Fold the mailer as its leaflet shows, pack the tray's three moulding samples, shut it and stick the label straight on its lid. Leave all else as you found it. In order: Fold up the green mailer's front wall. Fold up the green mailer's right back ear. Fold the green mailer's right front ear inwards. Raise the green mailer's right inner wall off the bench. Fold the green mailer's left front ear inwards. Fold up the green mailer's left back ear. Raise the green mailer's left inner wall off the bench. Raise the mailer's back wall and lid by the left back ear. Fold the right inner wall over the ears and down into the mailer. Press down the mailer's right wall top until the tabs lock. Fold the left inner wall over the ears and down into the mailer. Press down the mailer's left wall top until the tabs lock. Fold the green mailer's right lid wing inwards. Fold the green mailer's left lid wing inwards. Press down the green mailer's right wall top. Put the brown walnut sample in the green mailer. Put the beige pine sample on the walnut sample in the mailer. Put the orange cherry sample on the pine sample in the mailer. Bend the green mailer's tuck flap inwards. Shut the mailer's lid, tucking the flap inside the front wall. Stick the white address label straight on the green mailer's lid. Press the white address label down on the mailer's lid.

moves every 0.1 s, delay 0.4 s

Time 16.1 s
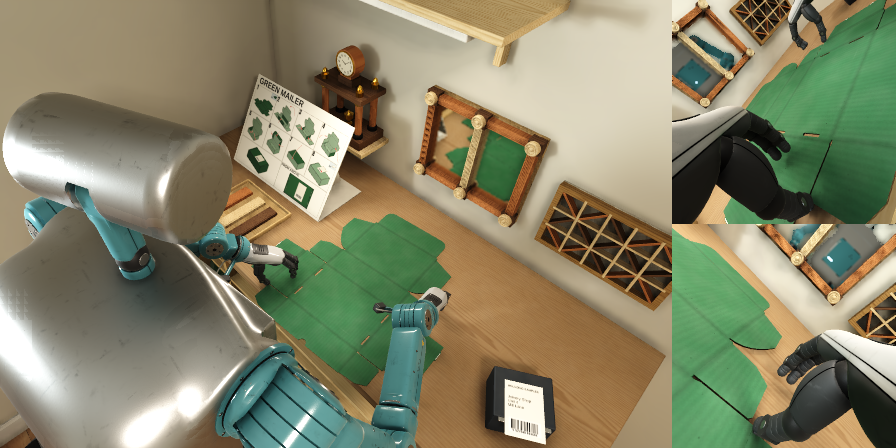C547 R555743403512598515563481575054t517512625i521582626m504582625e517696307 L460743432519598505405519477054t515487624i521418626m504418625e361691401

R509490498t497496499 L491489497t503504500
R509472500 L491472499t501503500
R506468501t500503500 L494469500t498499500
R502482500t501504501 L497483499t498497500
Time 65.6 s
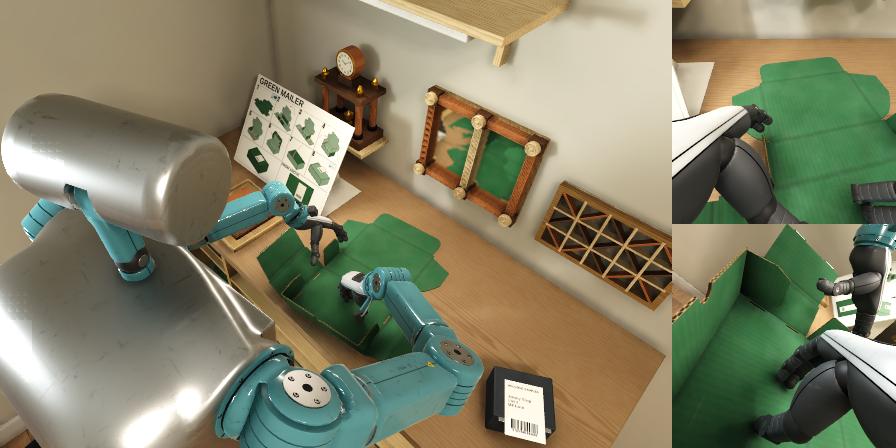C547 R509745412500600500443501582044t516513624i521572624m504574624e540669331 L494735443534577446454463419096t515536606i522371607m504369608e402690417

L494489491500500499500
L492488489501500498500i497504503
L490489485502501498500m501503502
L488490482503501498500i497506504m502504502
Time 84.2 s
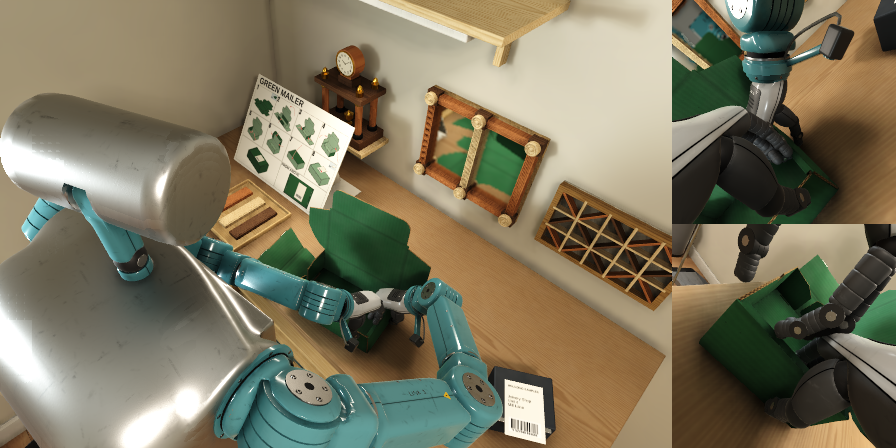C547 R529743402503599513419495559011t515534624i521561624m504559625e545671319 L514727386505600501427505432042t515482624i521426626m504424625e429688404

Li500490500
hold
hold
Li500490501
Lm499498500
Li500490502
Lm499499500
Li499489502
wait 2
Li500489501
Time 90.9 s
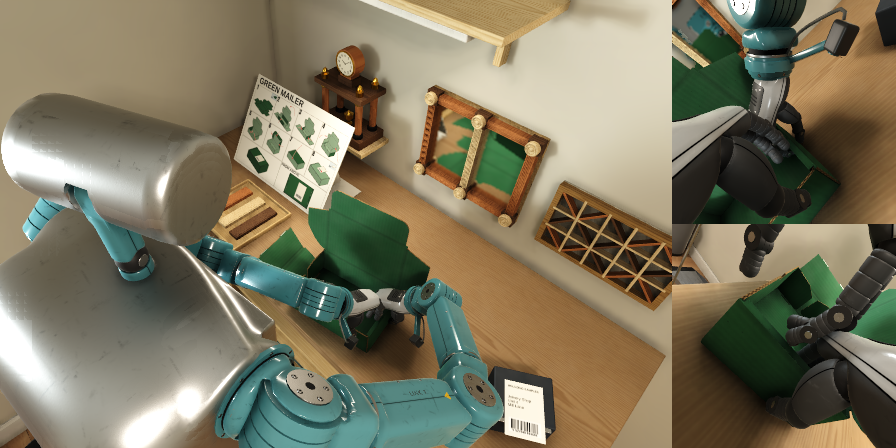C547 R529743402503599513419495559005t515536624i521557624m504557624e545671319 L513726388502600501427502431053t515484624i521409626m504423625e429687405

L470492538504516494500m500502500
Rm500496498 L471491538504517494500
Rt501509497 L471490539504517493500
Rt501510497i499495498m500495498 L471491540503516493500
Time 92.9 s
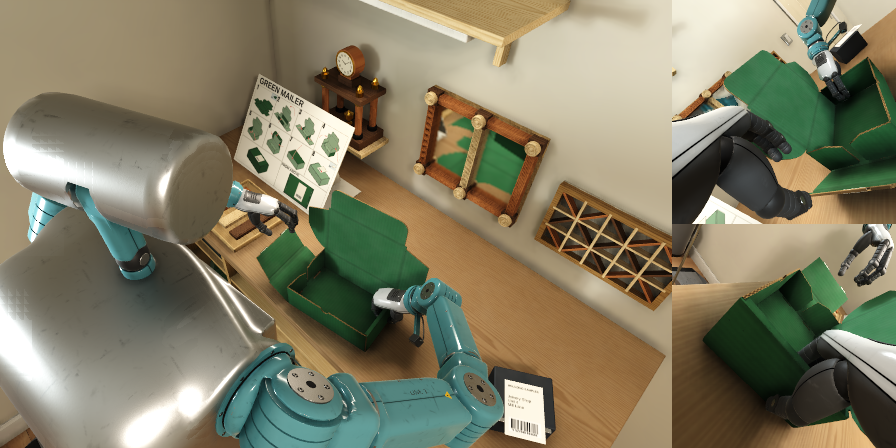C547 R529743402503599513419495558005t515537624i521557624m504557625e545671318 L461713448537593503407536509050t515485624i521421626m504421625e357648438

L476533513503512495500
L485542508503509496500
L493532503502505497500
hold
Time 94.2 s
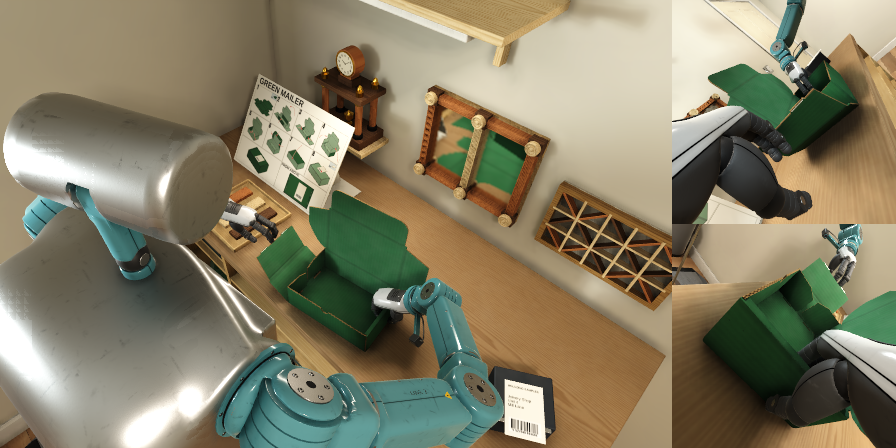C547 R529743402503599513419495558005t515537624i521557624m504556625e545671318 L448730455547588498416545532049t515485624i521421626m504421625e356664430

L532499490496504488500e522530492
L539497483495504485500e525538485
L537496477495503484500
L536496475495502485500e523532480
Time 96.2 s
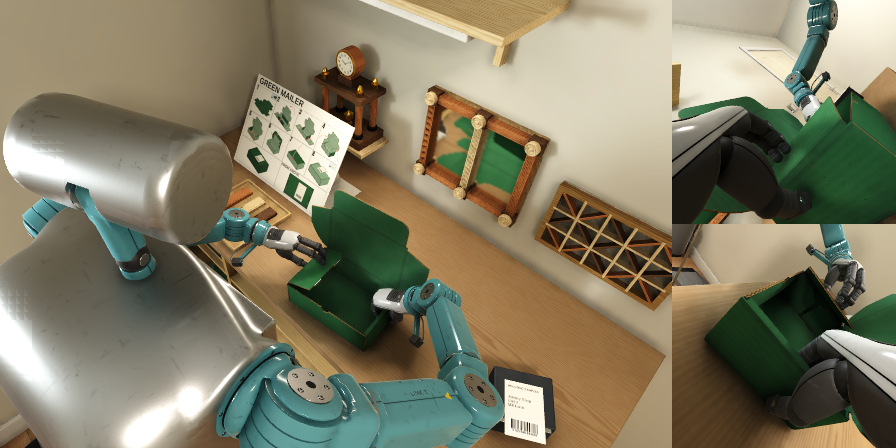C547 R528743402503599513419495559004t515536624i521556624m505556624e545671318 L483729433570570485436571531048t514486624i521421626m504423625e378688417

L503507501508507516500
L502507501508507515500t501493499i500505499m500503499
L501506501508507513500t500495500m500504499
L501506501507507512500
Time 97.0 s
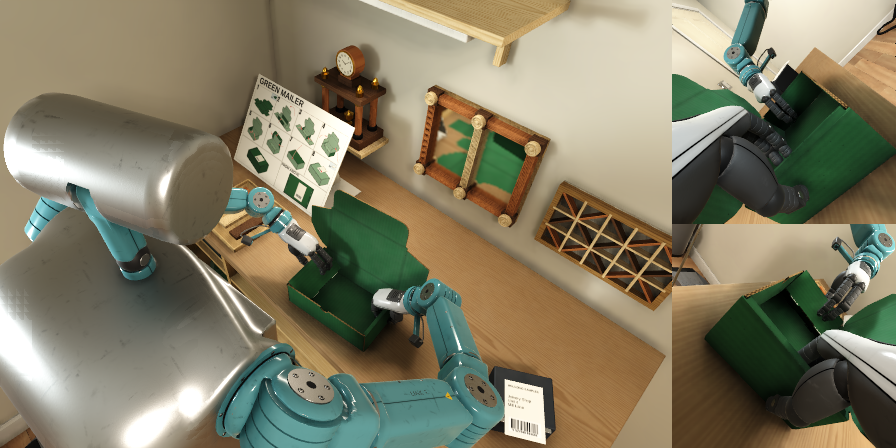C547 R528743402503599513419495559004t515537624i522556625m505556624e545671318 L484734434531595494422529555035t516478624i521429625m504429624e387674435

L499507502504499506500t500496500i500503500
L499507502503499504500i500503500m500502501
L498507501503500503500t500497499i500503499m500503500
L498507501503500503500t500496499i500504499m500504500
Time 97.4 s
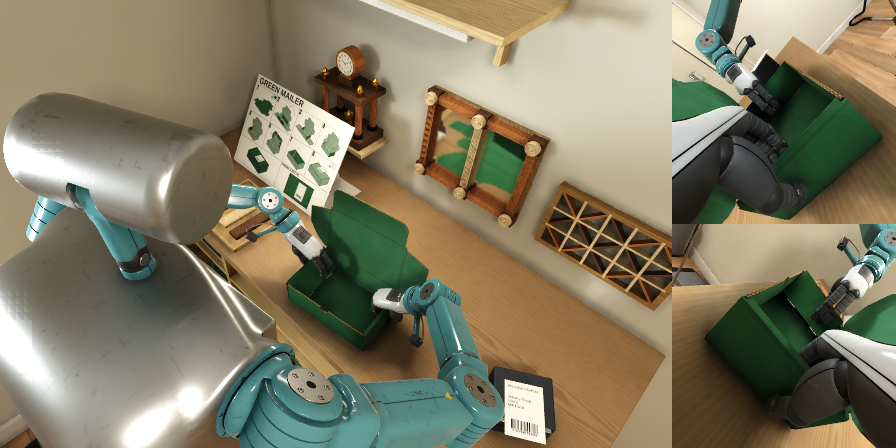C547 R528743402503599513419495558005t515536624i521557625m505556624e545671318 L484737435519598501421514560030t516476624i521431625m504432624e392669438

L498506501t500496499i500505499
Lt500496499
L498504501t500495499i500505499m500503499
Lt500494499i500506499m500504499
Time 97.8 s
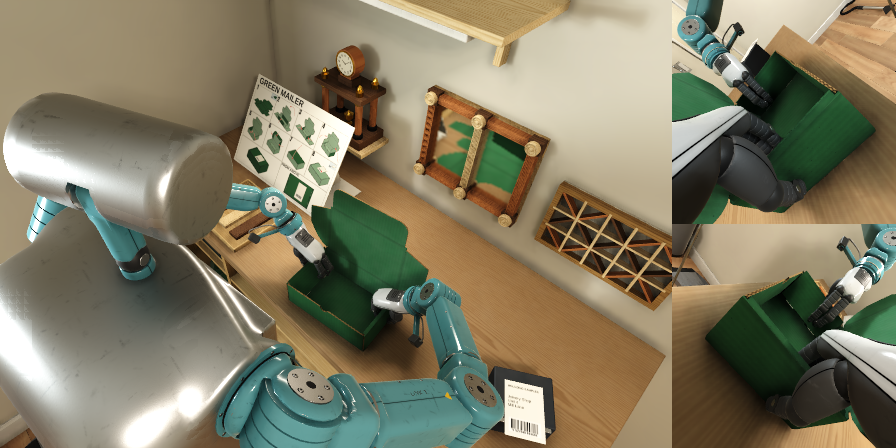C547 R528743402503599513419495558005t515537624i521557625m505556625e545671318 L484739435513599506420507560024t516472623i521433624m504433625e394668439

Lt501494499
Lt501493498i500506499
Lt501491498i500508499m500505499
Lt501490497i500509498
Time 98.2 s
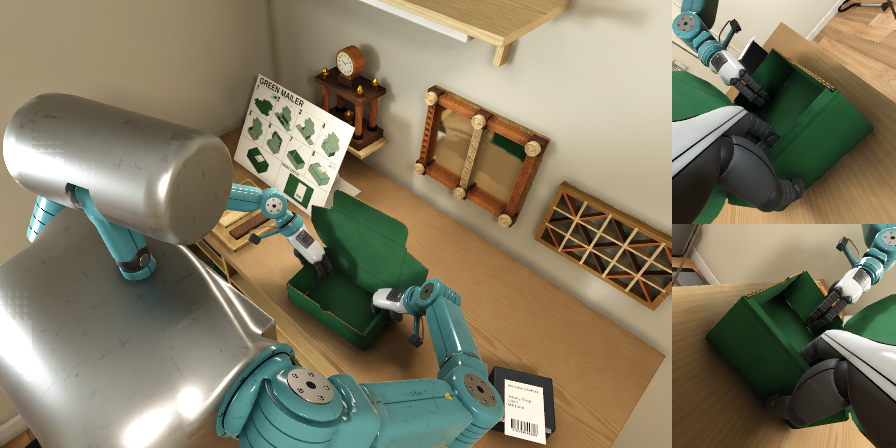C547 R528743402503599513419495558005t515537624i521557625m505556625e545671318 L484740435512599507420506560021t515470623i521435624m504434625e395668439

Lt501489497m500506498
Lt501488497i500509497
hold
hold
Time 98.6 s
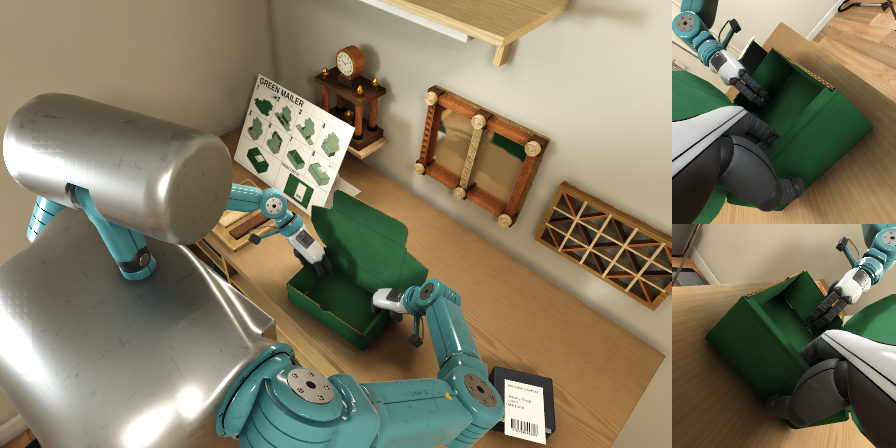C547 R528743402503599513419495558005t515537624i521557625m505556625e545671318 L484740436512599507420506560018t516469623i521436625m504436625e395668439

hold
Rt500507498i500497499m500495498
Rt500502500i500499500m500499500
Rt500499500i500501500m500501500
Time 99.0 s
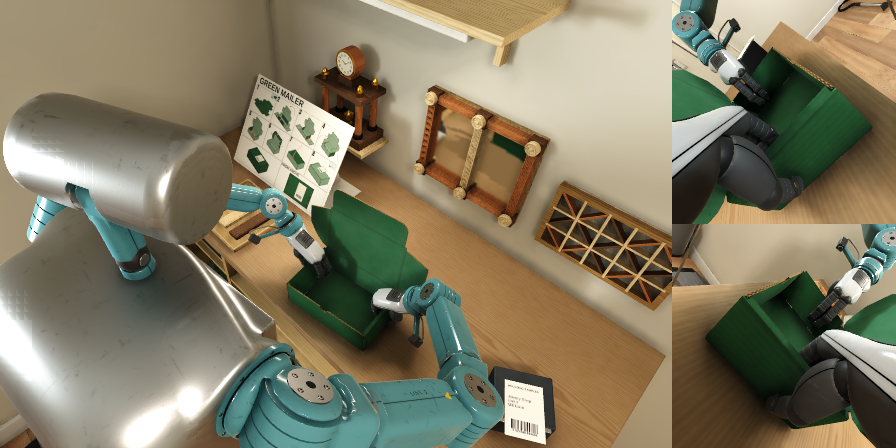C547 R528743402503599513419495558005t515537624i521557625m505556625e545671318 L483740436512599507420505560016t515468623i521437624m504436624e395668439

Rt500499500i500502500m500501500
Rt500498500i500502500m500502500
Rt500497500i500502500m500502500
Rt500493500i500507500m500507500
Rt500488500i500512500m500513499
Rt500488500i500512500m500513500
hold
Rm499503501
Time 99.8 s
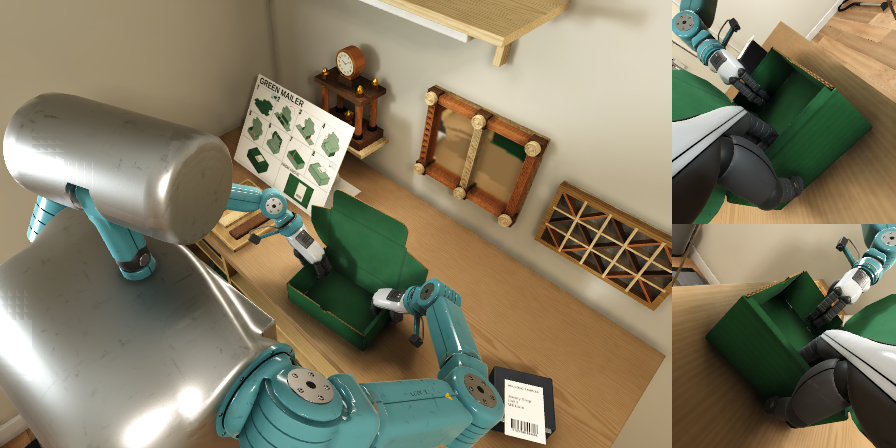C547 R528743402503599513419495559010t515534624i521560625m505560625e545671318 L483740436512599507420505560016t515468623i521437624m504436624e395668439

Rt500498500
hold
hold
R500495500
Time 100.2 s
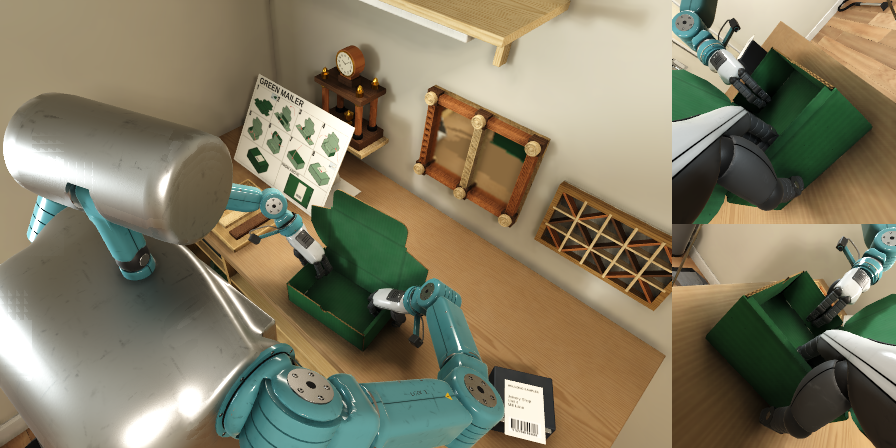C547 R528743402503599513419495559036t515522624i521573625m505573625e545671318 L483740436512599507420505560016t515468623i521437624m504437624e395668439

R499478499e511486494
R498461498
R498453497
R496457497499502500500
R492469499499507501500
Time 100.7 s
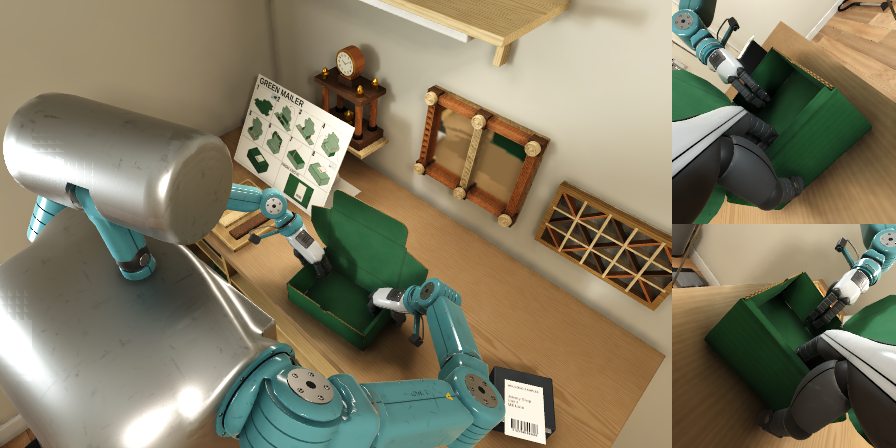C547 R528741402503599513419495559038t515520624i521574625m504574626e545670318 L483740436512599507420505560016t515468623i521437624m504437624e395668439

R487481501498512501500
R485489502497515501500
R484493502497516501500
R482496502497517502500
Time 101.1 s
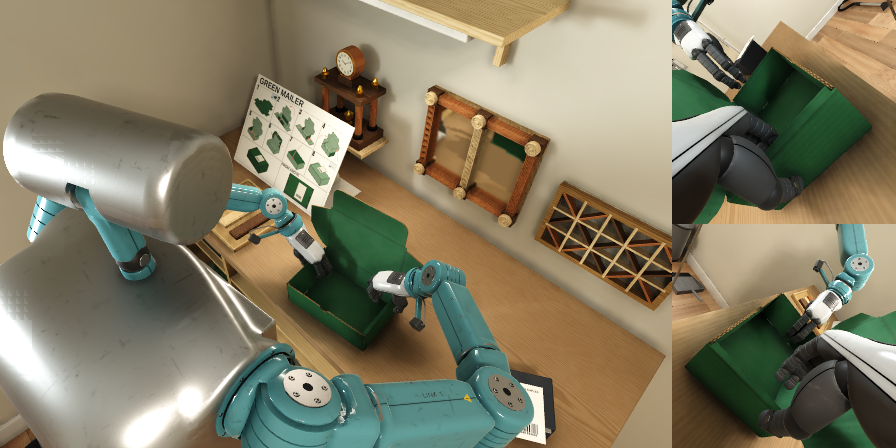C547 R527723401504599513421495561038t515520624i521574625m504574626e552662314 L483740436512599507420505560016t515468623i521437624m504437624e395668439

R484497503497515502500e500498504 Lt502490497i499509497
R490499502498509501500
hold
hold
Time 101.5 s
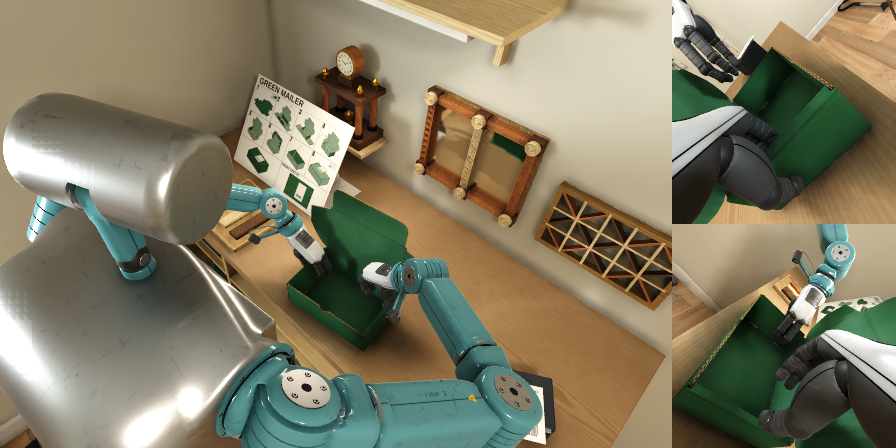C547 R520719401505600508435497576038t515520624i521574625m504574626e553659312 L483740436512599507420505560016t515468623i521437624m504437624e395668439

hold
R489500502500507501500t500499500i500501500m500501500
R478500505500515501500t500498500i500502500m500502500
R472500506500519501500
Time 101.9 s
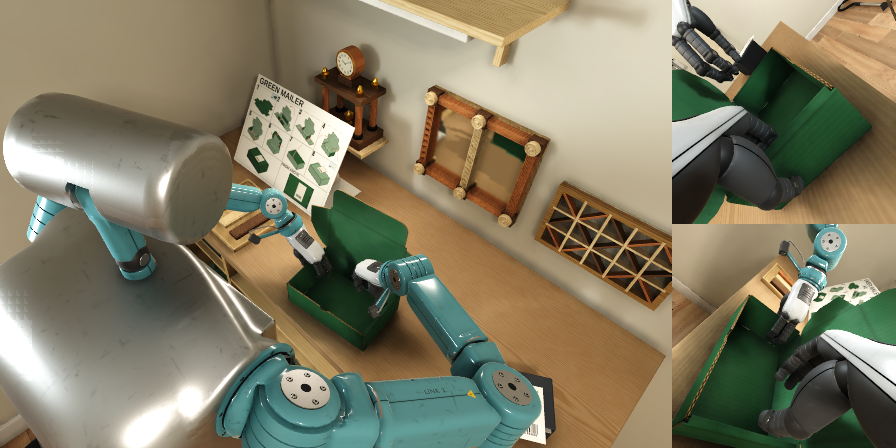C547 R517718401505600505444498583038t515520624i521574625m504574626e553659314 L483740436512599507420505560016t516468623i521437624m504437624e395668439

R472500507499520501500
R473499507499520501500
R473499507500520501500
R472499508500520501500
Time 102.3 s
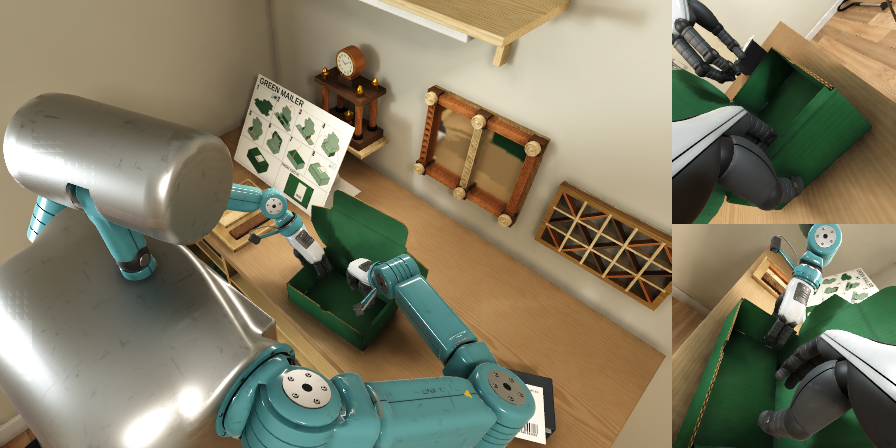C547 R511718403504600504456498590041t515519624i521575625m504575626e552661315 L483740436512599507420505560016t516468623i521437624m504437624e395668439

R472500508500519502500
R472500508500519502500
R472500508500519501500
R472500509500519501500
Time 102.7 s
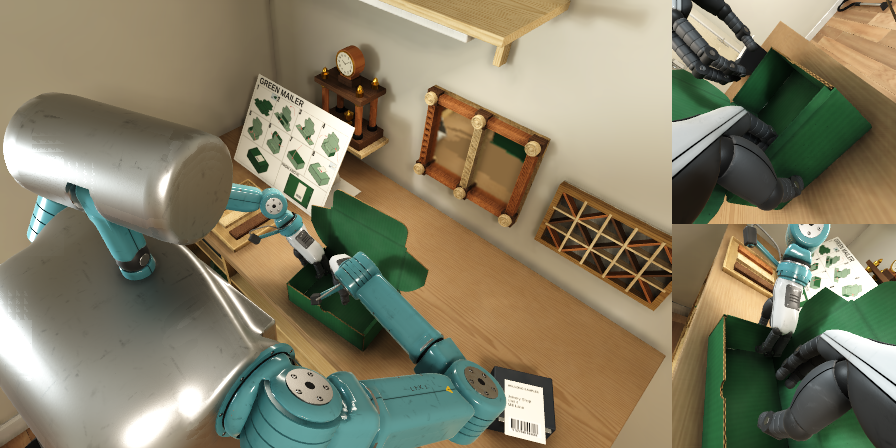C547 R499718405504600502484498599042t515518624i521576625m504576626e546669320 L483740436512599507420505560016t516468623i521437624m504437624e395668439

R472501511499519501500
R474501513499519501500
R475503515500518501500e465506525
R477510519500515501500e467503522
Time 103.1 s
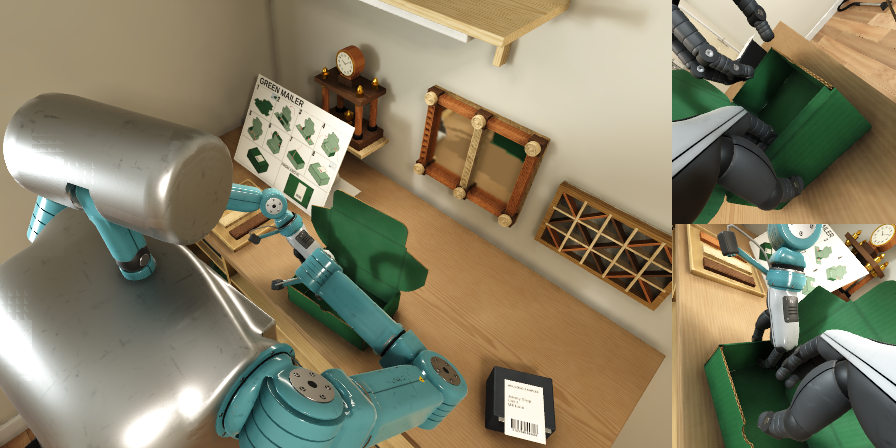C547 R487718409502600501512498599042t515518624i521576625m504576626e535677328 L483740436512599507420505560016t516468623i521437624m504437624e395668439

R480516521500510500500e472499521 Li500510498m500506499
R487516514e486496514
R496511505500501500500e498496506
R502509501m501505500e503498500 L500502498
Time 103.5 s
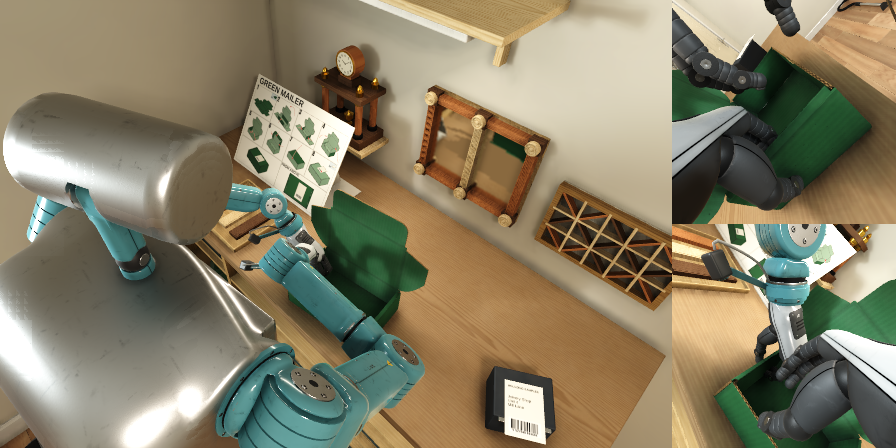C547 R476719414500600500538500593042t515518624i521576625m504576626e520682338 L483740436512599507420505560016t516468623i521437624m504437624e395668439

R504510500 L500502498
R505511500m501506500 L500503498
R506511499 L500503498
R507512498m500506500 L500503497
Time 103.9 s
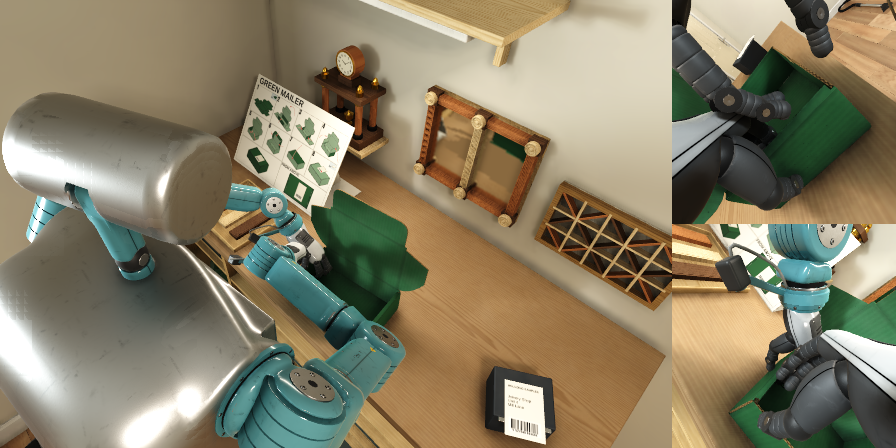C547 R472724419501600501544499590040t515518624i521576625m504572625e513681344 L483741436511599506420505559013t516467622i521439625m504438625e395668438

R507512498 L500503497t501489498i499508497m500504499
R507513498 L500503497
R508514497m499505501 L500503497
R508515497m498506501 Lt502488497m501503500
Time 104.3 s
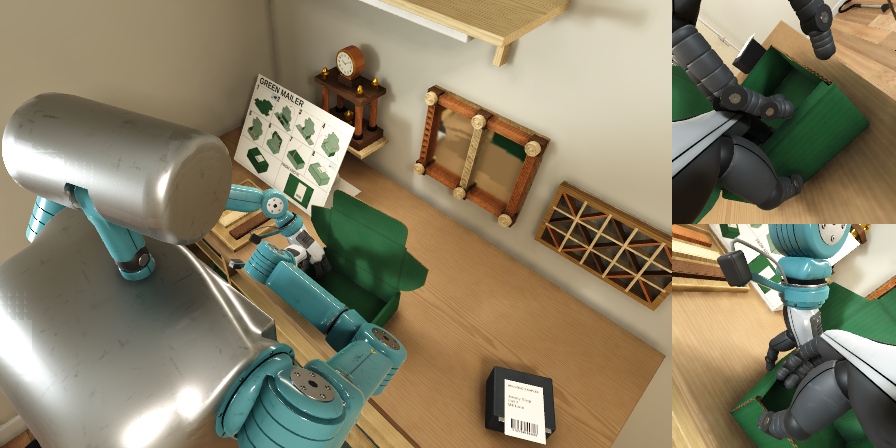C547 R472726419501600503544497590041t515518624i521576625m505574625e513681343 L483742436511599506420505559011t516466622i521441624m504440624e396669438

R508515497i500500501 L501502496m500502500
R507515497 L501502496i500505499m500503499
Ri500501502m498506501
Ri501501502
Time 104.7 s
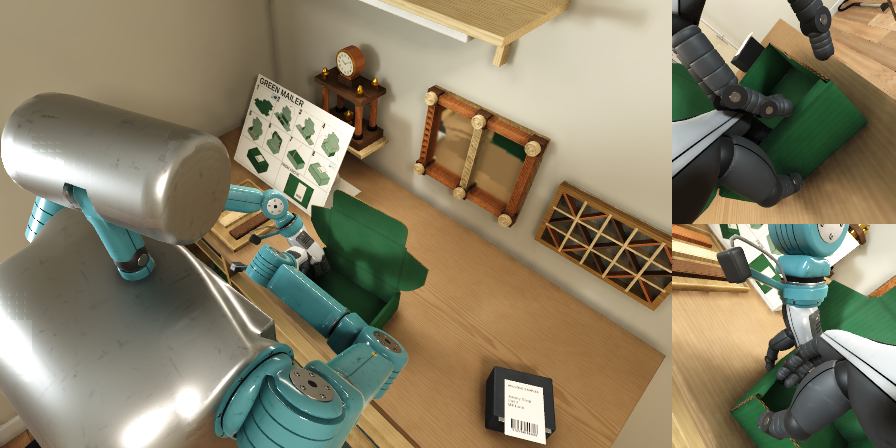C547 R472727418501600504543496590041t515518624i521575624m505575625e514682342 L483743437510599506419505559006t516465623i520445623m504443624e396669438

hold
Rm498505500
Ri501502501
Lt501490497i500503499m500502499
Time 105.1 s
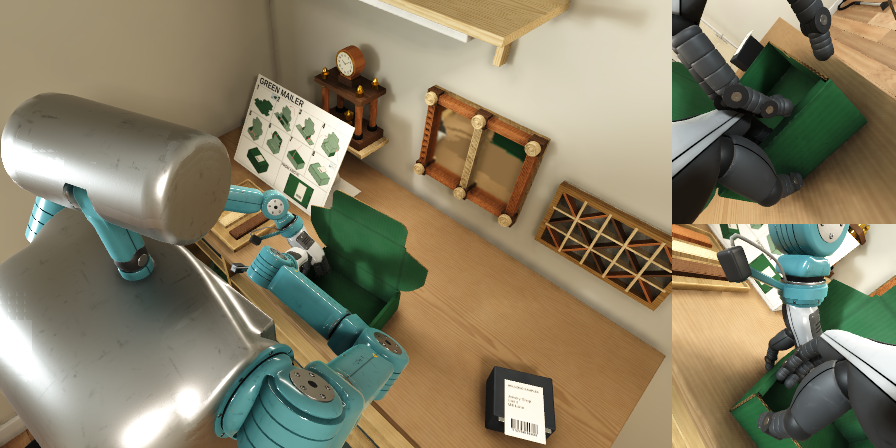C547 R473727418501600505543496590042t515518624i521575625m505575625e514682342 L483743437510599506419504559005t516465623i520445623m504444624e396669438

R507515497 Lt500496499i500501500m500501500
R507516497i501503501m498506500 Lt500501500i500499500m500499500
Lt500501500i500499500
Rm499507501 Lt500501500i500498500m500498500
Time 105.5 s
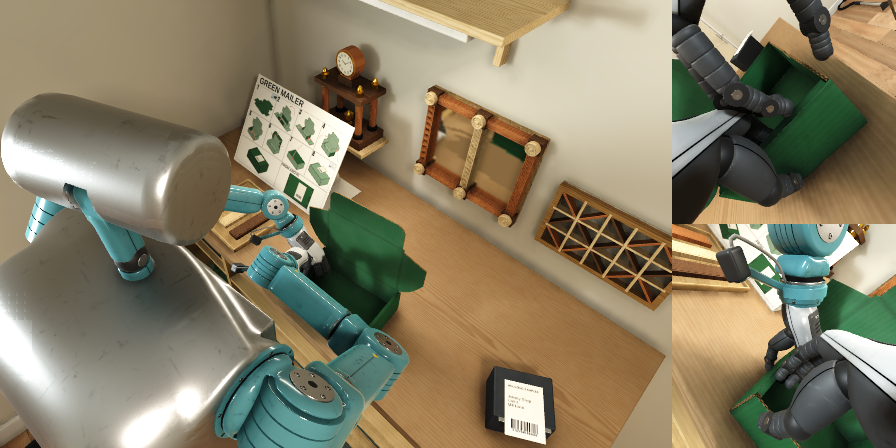C547 R473727418501600505543496590041t515518624i521575625m504575625e514682342 L483743437510599506419504559005t516465623i520445624m504444624e396669438

Ri500503501 Lt501501500i500497500m500497500
Lt501504500i500494500m500493500
Lt500512500i500487501m500487501
Lt500514500i500486501m500487501
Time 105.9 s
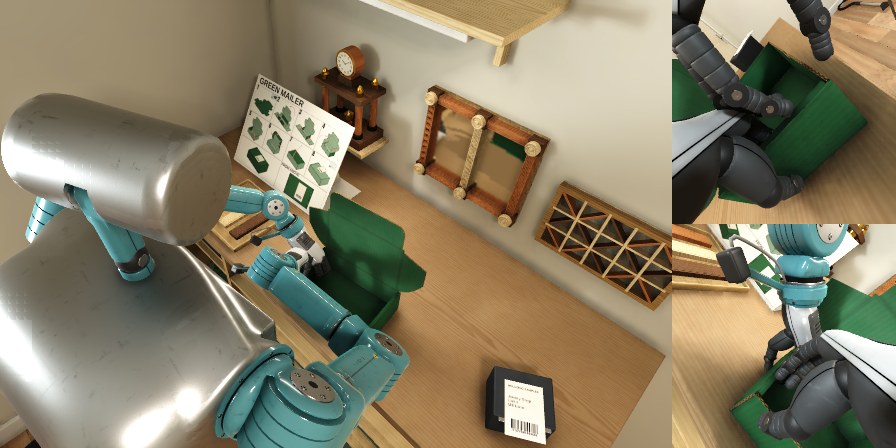C547 R473727418501600505543495590041t515518624i521575625m503574625e514682342 L483743436510599506419504559009t515468623i520444624m504443624e396669438

Ri500503501m500507500 Lt499508501i501490501m500491501
Li501495501
hold
Ri500504501 L500500498m500499500e495506497
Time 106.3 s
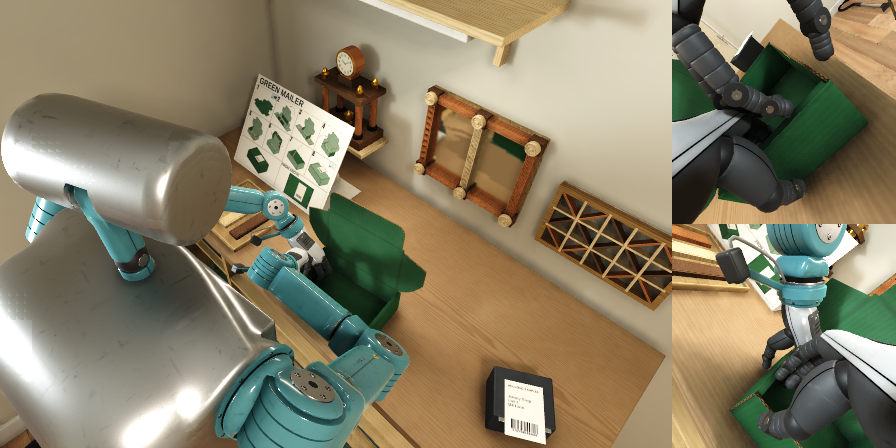C547 R473727418500600505543495590042t515518624i521575625m503575626e514683342 L483743436510599506419505559027t516475624i520434624m504433625e396670438

Le494513492
Le494517488
Le494517486
Ri499504501 Le495518486
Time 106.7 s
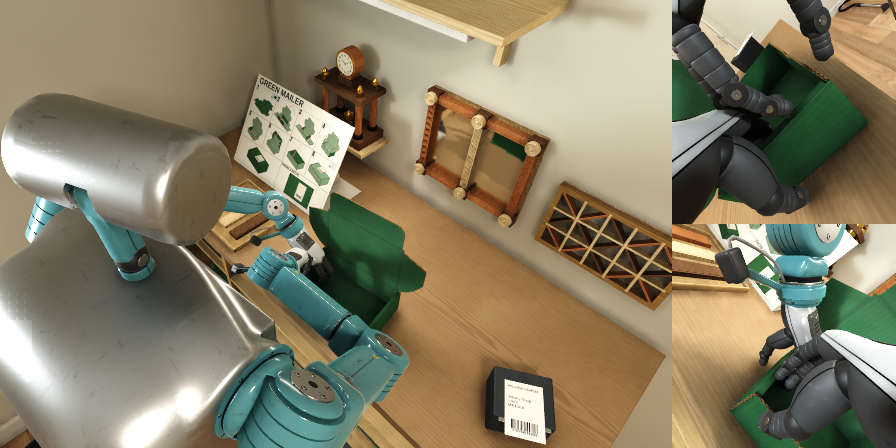C547 R473727418500600505543495590042t515518624i521575625m504575625e514683341 L483743436510599506419505559039t515481625i521426625m504427625e396670438

Le496518485
Le497515487
Rm500508501
hold
